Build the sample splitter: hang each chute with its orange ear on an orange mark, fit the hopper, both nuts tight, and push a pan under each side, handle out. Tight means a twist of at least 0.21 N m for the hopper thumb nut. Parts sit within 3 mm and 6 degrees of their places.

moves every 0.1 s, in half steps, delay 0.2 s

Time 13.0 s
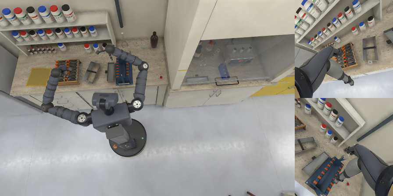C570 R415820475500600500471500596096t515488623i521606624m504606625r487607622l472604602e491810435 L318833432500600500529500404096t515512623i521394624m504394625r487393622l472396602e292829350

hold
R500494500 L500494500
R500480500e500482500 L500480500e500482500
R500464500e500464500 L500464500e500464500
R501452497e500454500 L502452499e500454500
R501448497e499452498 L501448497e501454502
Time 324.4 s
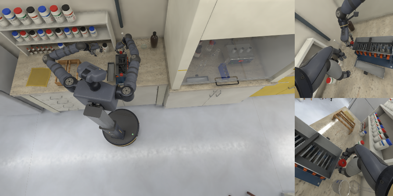C570 R428869516500600500400500490028t515524624i524565625m506568625r490540566l478539560e474806449 L384828483500600500436500424046t515484624i524423626m507423625r490460566l479461560e292798446

Ri500501500m500495500
R502500499500504500500m500495500
R502500499500520500500t500507499i499496499m500497498
R503500501500538500500t501520496i499490497m499492496r500500497l501500498
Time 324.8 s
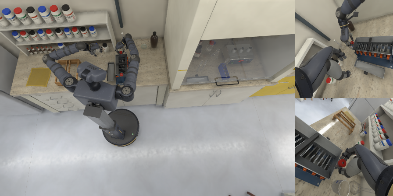C570 R428869516500600500401500490027t515522624i524565625m507563626r490540566l478539560e473806449 L384828483500600500436500423046t515484624i524423626m507423625r490460566l479461560e291798446

R504500500500552500500t503531490i498485495m499487493
R502498499502558499500t504524493i498489497m499488495r500500497l501500497
R503498501502560499500t506526491i498488496m499486493r500500497e545446484
R502498504500560500500t508529490i498487495m499483492r500500497l500500498
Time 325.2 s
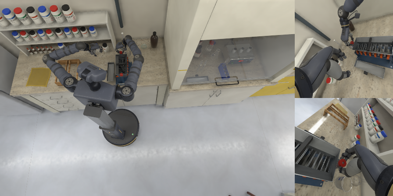C570 R428869516501600500401501514021t513525624i524561625m506562625r490540564l479539558e483802447 L384828483500600500436500423046t515484624i524423626m507423625r490460566l479461560e291798445

R504498505500562500500t511532488i498486494m499480490r500500497l500500498
R504498505502560499500t513532488i497488495r500500497l500500498
R504498505502556499500t516532488l500501498
R506498504502550499500t518532488m495478489r500501497l500501498
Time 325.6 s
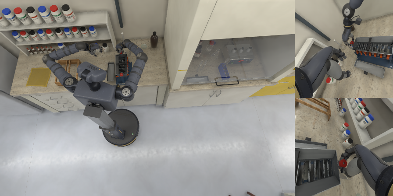C570 R428869516501600499416501554019t507527623i524558624m508564625r490540561l479539555e489791444 L384828483500600500436500423046t515484624i524423626m507423625r490460566l479461560e291798445

R509498505502532499500t520532488l500501498
R510498507500514500500t522532487m494477488l500501498
Rt523532487m493476488r499501499
Rt524533486m497477488l500501499
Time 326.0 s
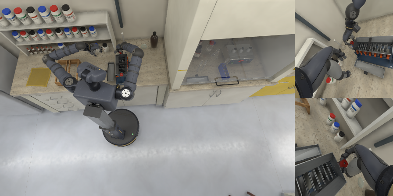C570 R427869516500600500437500578018t504528622i524557623m512564625r490541557l479541552e482777444 L383828483500600500436500423046t515484624i524423626m507423625r490460566l479461560e291798445

Ri497489495m503480490r499501499
Rt522531487i496485494m497478489r500502499
Ri496482493m493478489
R498498496m498482491
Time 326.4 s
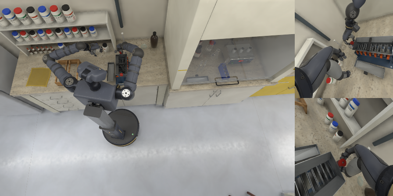C570 R429869517500600500438500579019t512528623i525562625m511563625r490542556l478542551e482777444 L384828483500600500436500424046t515484624i524423626m507423625r490460566l479461560e292798446

Rt512524492i496485495m501491496 L498500496
R494498492t501509498i498494498m496497499 L498508495500504500500
R497498497t497499500i500499500m498503501 L495522494502508499500
Rt498498499i500500499m499504500 L496546495503516497500
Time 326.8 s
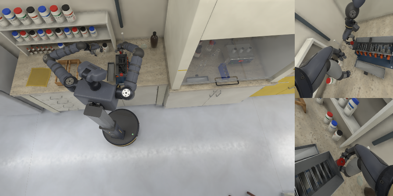C570 R430869517500600500439500579017t516528623i525564626m506557623r490543556l478542551e482776444 L384829484500600500436500424046t515484624i524423626m507423625r490460566l479461560e292798446

Rt499497499i500502499m499505500 L497570497503522497500e478524477
R498494501t500496500i500503499m499505500 L496596500503530497500
R498484501t501489501i499511500m500515501r500499502l500498504 L496612500505538496500
R500468500t502491501m502513501r500498506l500499503 L493624499504540494500
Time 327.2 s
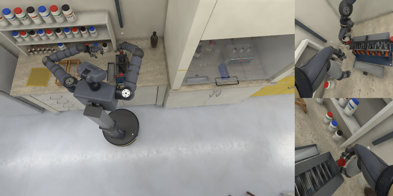C570 R429869517500600500439500579023t513525623i525565625m504561624r490543556l478542551e482776444 L383838483501600501428502431046t515484624i524423626m507423625r490460566l479461560e289802442

R500448500t502496501r500498504l501498505 L493626499504540494500
R500432500m502503500r500497504l501500503 L493626499504542494500
R499422498r500498504l500500503 L495626498503542492500
R501426497l500500502 L495624498503542492500e514542507
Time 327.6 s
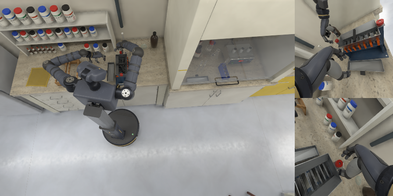C570 R429862517500600500439500579045t514516624i524576625m505575625r490541560l478540555e482772443 L382863483505600502411506454046t515484624i524423626m507423625r490460566l479461560e286811438

R502440499l500500502 L496620500503540492500
R500460500r500501502 L495602502504534494500
R499474503l500500501 L496582500502528495500
R500490500 L497554499501518497500
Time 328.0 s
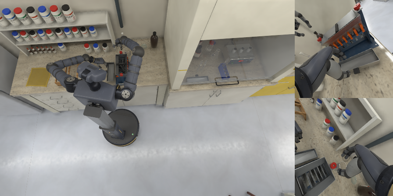C570 R429848517500600500439500579044t515517624i524576625m506576625r490539564l478540558e484765439 L381890483512599501402512483046t515484624i524423626m507423625r490460566l479461560e289821439

R500496500l501499501 L500532500
L500514500
hold
hold
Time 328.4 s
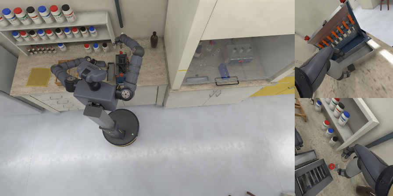C570 R429844517500600500439500579044t515517624i524576625m506576625r490540566l478540559e484763438 L381903483514599500401514496046t515484624i524423626m507423625r490460566l479461560e293829439

hold
hold
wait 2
L502506499t500495500i500506500m500505500
L503514501
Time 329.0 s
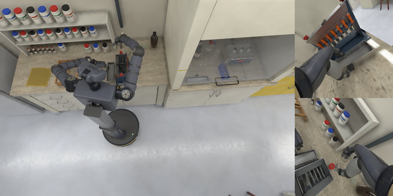C570 R429844517500600500439500579044t515517624i524576625m506576625r490540566l479539560e484763438 L381903483514599500401514496046t515484624i524423626m507423625r490460566l479461560e293829439

L503526501t500495500i500506500m500505500
L503534501t500496500i500506500m500505500
L504538500t500496500i500506500
L505536502502500499500t500496500i500506500m500505501
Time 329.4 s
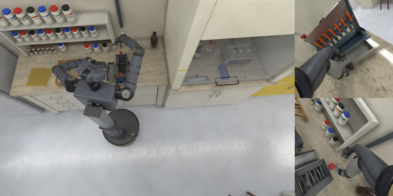C570 R429844517500600500439500579044t515517624i524576625m506576625r490540566l479539560e484763438 L381906483514599500401514496036t515479625i524429626m507428625r490460566l479461560e294831439

L503528501t500495500i500506500m500505501
L502518499t500495500i500502500m500505500
L500510500t500499499i500504499m500502499
L500506500t501490498i499507498m499505498r500500499l500500499
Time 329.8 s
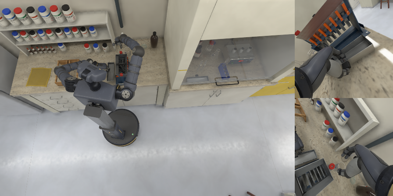C570 R429844517500600500439500579044t515517624i524576625m506576625r490540566l479539560e484763438 L382914483514599501401514496026t515476625i524435626m507434626r490460566l479461560e297835439

Lt501481494i498512496m499509496r500500497l500500497
R500500500 Lt502474492i498514495m499511495l501500497
Lr500500497
Lr500500497l501499497
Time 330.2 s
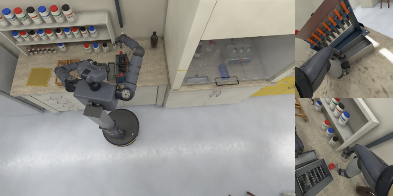C570 R429844517500600500439500579044t515517624i524576625m506576625r490540566l479539560e484763438 L382915483514599501401514496024t515474624i524436626m506435625r490460564l479461558e297836439

Lr500500497
Lr500500497l500500498
L498500501r500500497l500500498
L498492501e498488505
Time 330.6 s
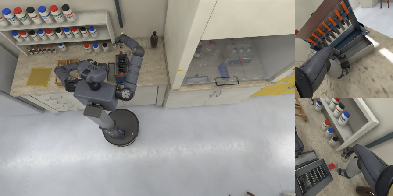C570 R429844517500600500439500579044t515517624i524576625m506576625r490540566l479539560e484763438 L382915483514599501401514496024t515474624i524436625m506435625r490460561l479460555e297836439

L502480499
L511462495t503476492r500499498l500499498
L521452488500498500500
L531456481500496500500
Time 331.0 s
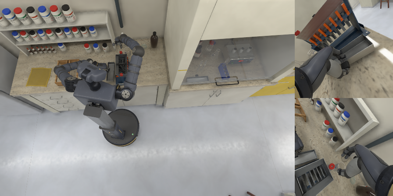C570 R429844517500600500439500579044t515517624i524576625m506576625r490540566l479539560e484763438 L382912483514599501401514496024t514474624i525436625m506435625r491460558l479460553e297834440

L537468479500494500500r499499499l500499499
L527496483
L516520491
L505530496t504476493r500498499
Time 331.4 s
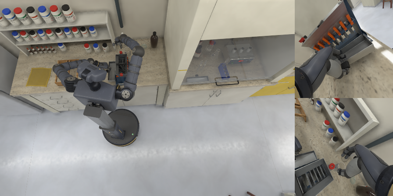C570 R429844517500600500439500579044t515517624i524576625m506576625r490540566l479539560e484763438 L389905479513599501401513493024t515474624i525436625m506435625r490459557l478459551e296830442

L502522499
L500510500
L501502497
hold
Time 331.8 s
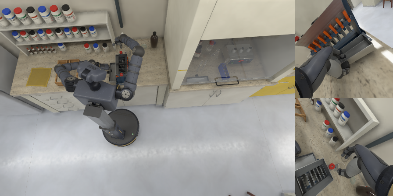C570 R429844517500600500439500579044t515517624i524576625m506576625r490540566l479539560e484763438 L390910479513599501401513493024t515474624i525436625m506435625r490457556l478458551e298833442

L501498497500498500500
hold
hold
hold
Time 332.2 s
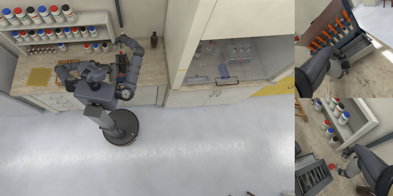C570 R429844517500600500439500579044t515517624i524576625m506576625r490540566l479539560e484763438 L390910479513599501401513492024t515474624i525436625m506435625r490457556l478458551e298833442

hold
L500498500
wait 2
L503502501500502500500
L507508501500504500500
L512514501500506500500
L516514501500508500500
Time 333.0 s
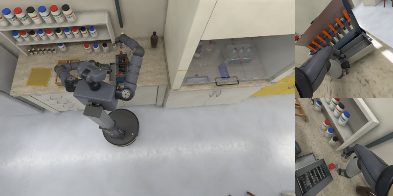C570 R429844517500600500439500579044t515517624i524576625m506576625r490540566l479539560e484763438 L390910479513599501401513492024t515474624i525436625m506435625r490457556l478458551e298833442

L518510505
L518504505
L513500505500498500500
L513500505500496500500t504475492i497514496m500509497
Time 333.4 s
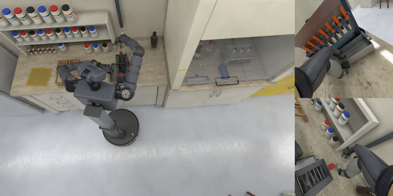C570 R429844517500600500439500579044t515517624i524576625m506576625r490540566l479539560e484763438 L393913479513599500401513497024t515474624i525436625m506435625r490457556l478458551e302836444

L514500502500494500500
L516500497500492500500e509494511
L523502494500494500500
L529504496
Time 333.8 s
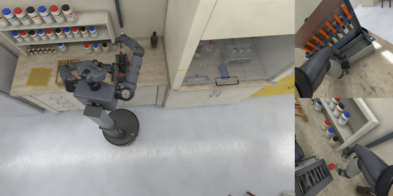C570 R429844517500600500439500579044t515517624i524576625m506576625r490540566l479539560e484763438 L396914481513599501401513495024t515475624i524436626m507435625r490457556l478458551e304836445

L524504495500498500500
L514504498
L508504498
hold
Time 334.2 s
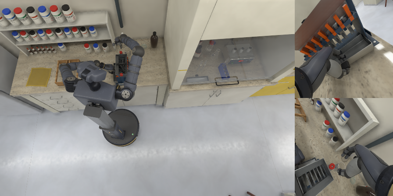C570 R429844517500600500439500579044t515517624i524576625m506576625r490540566l479539560e484763438 L401914480513599501401513491024t516475624i524436626m507436625r490457556l478458551e307836447

hold
hold
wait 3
L504502498501500502500
L508500498500500504500
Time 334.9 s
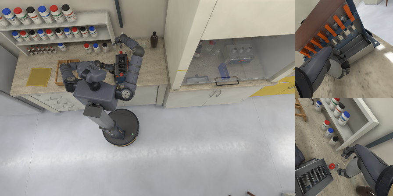C570 R429844517500600500439500579044t515517624i524576625m506576625r490540566l479539560e484763438 L402914480513599501401513491024t516475624i524436626m507436625r490457556l478458551e308836448

L512500497500502504500
L510502498500502504500
hold
hold
